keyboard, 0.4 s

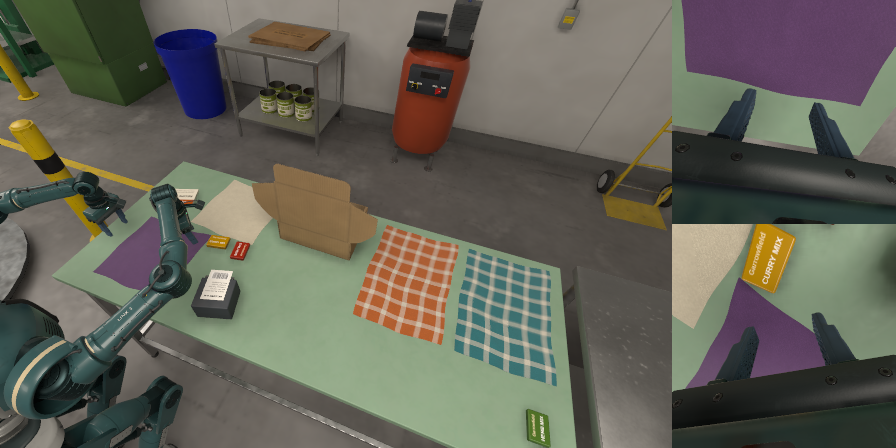R -504 930 791, 11 99 8, 46 2 -89, 60. L -792 932 823, 0 100 0, -37 0 -93, 60. Base. Camera 1857, 2 74 68, 100 -2 0

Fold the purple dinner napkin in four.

R> a17 f4 s14 e15 j3 L> f10
